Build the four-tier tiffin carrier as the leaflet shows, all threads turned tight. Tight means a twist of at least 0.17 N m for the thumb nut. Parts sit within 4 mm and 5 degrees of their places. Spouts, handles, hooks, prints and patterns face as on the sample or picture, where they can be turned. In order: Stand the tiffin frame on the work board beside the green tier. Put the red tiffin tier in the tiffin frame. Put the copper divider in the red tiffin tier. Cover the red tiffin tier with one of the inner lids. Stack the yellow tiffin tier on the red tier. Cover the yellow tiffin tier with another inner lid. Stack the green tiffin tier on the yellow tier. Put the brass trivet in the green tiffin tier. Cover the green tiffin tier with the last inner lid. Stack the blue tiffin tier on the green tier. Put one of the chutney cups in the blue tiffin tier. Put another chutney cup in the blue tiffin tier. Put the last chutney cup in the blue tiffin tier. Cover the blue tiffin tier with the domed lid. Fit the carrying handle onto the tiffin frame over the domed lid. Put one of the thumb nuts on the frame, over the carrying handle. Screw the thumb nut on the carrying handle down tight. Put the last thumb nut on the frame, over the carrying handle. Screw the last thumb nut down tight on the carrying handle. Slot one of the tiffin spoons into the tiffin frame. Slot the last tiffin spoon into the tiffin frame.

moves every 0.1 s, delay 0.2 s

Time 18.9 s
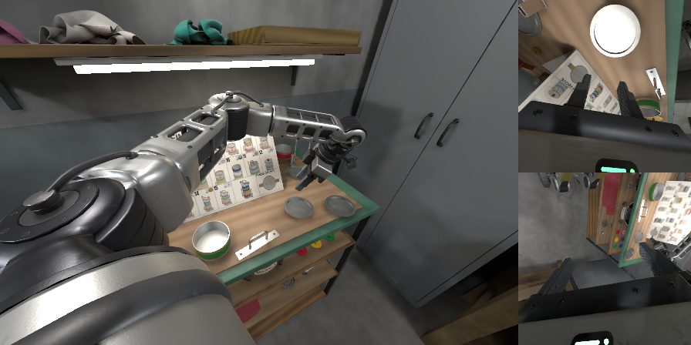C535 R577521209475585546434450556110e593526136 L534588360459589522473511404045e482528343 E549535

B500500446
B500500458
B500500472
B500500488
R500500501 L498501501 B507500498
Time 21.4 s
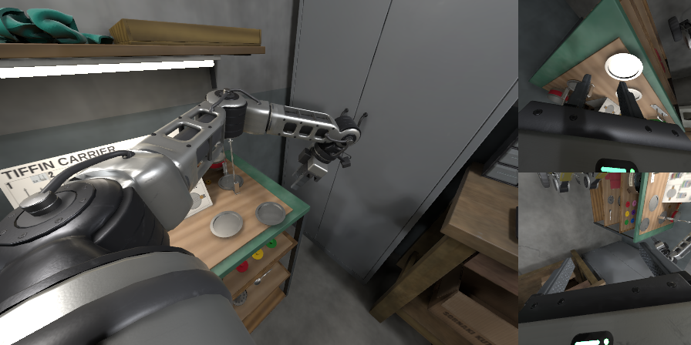C535 R577521209474585546434450556110e590526133 L530588362456588518480510403045e484526343 E549535

L456506520497482505500
L455506520497482505500
L456506520497483504500
L457505520497483504500
L458505520497483504500
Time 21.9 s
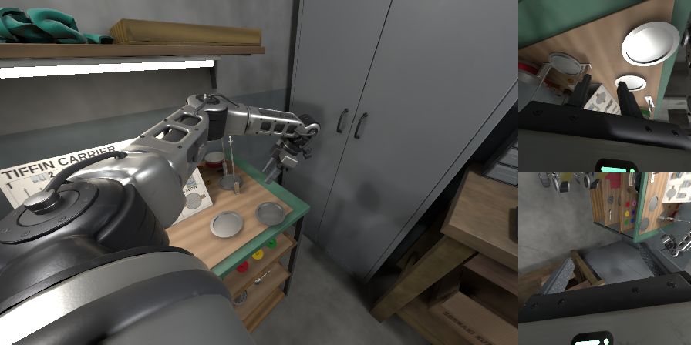C535 R577521209475585546434450556110e591526133 L506592373446584497512504401045e473529345 E549535

L462505518497485504500
L468504516497487503500
L477503511498490502500
L487501506499494501500
L494500503
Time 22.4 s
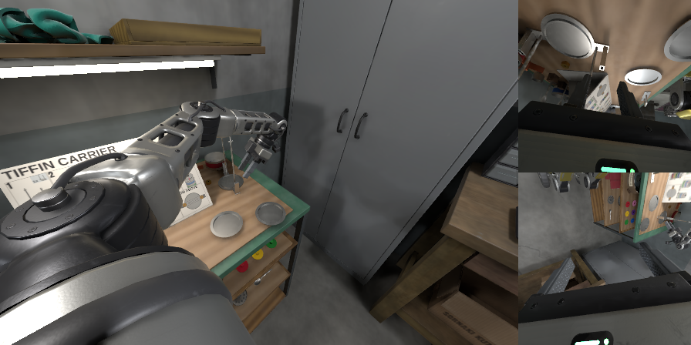C535 R577521209475585546434450556110e591526133 L485594383444579475541500409045e468533346 E549535

hold
hold
hold
L499506500
L498514500
L496523501
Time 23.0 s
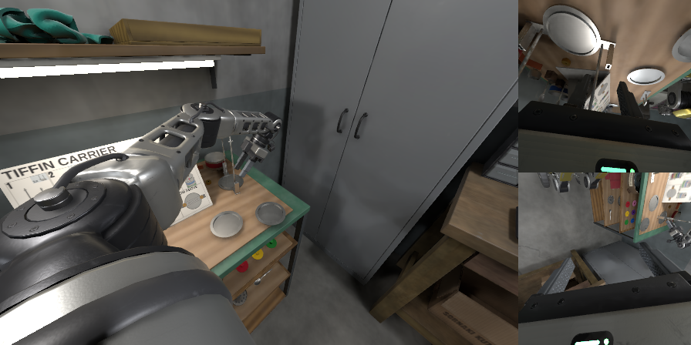C535 R577521209475585546434450556110e591526133 L483594385445579473544500410045e468534346 E549535

L494529500500500501500
L492527498
L491522496
L492514496
L494508497
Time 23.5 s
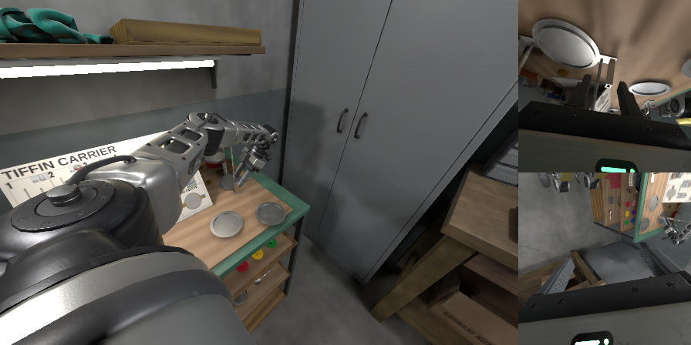C535 R577521209474585546434450556110e590526133 L479608384444578473544500410045e468540345 E549535

L497504499
hold
L500500500
L500500500500500500460
L500500500500500500460
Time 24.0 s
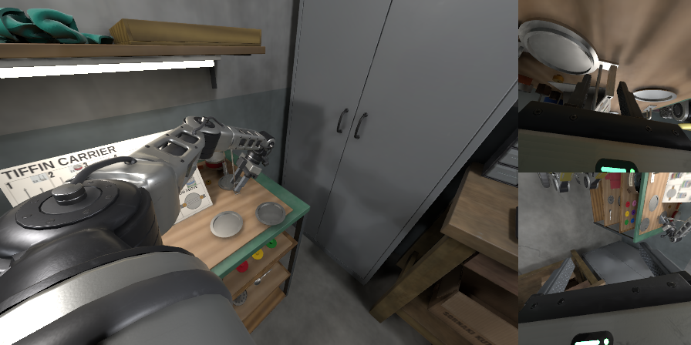C535 R577521209475585546434450556110e591526133 L477611383444579473544500410045e466541345 E549535

L500500500500500500466
hold
L500499500
L500491500
L500483499500501500500
L499481498501506500500
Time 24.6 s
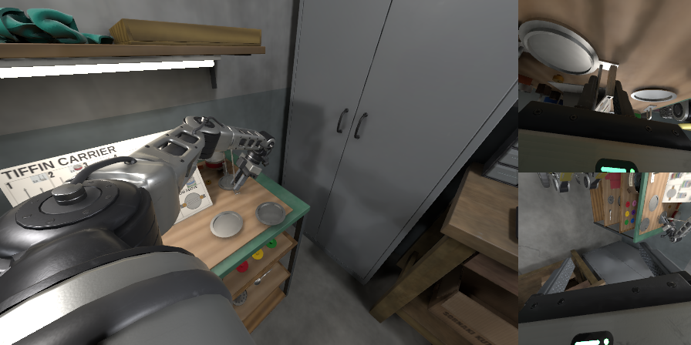C535 R577521209475585546434450556110e591526133 L477611383444579473543500410027e466541345 E549535

L498484496501511500500
L498490495500515500500
L498495493500517501500e485491499
L498498493501518501500e485490498
L498498493501518500500
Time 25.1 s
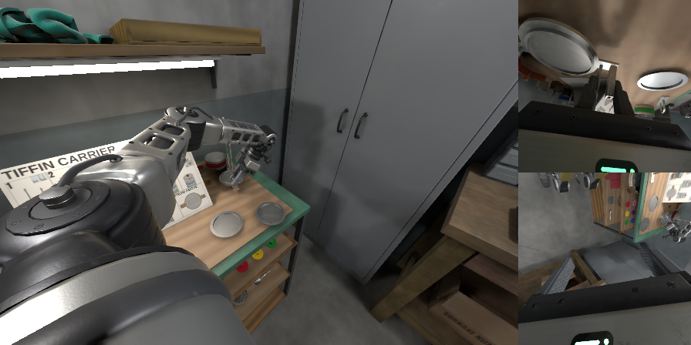C535 R577521209475585546434450556110e591526133 L476603381441579484525499403027e459535345 E549535

L498498493501518500500
L498498493501518501500
L498498493500518501500
L498499492500518500500
L499498493501518500500
